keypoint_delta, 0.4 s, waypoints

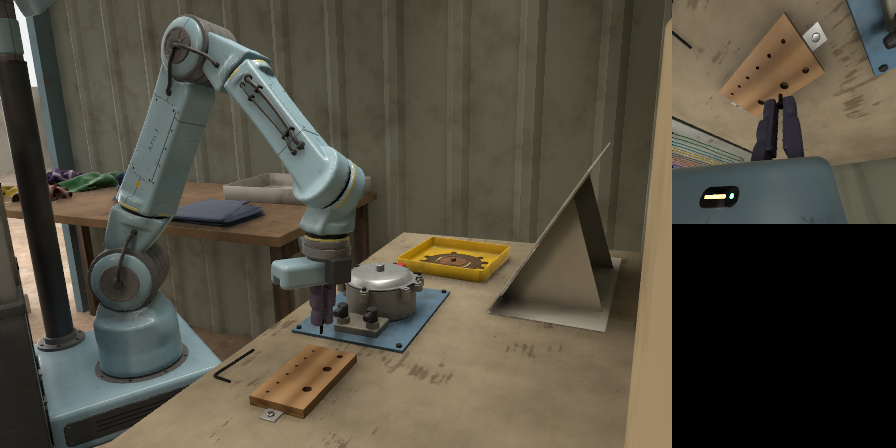R -31 317 725, -8 100 -6, 84 10 54, 7. Base. Camera 405, -1 24 97, 100 4 0

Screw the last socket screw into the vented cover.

R607474615492494476475498477 B500500500
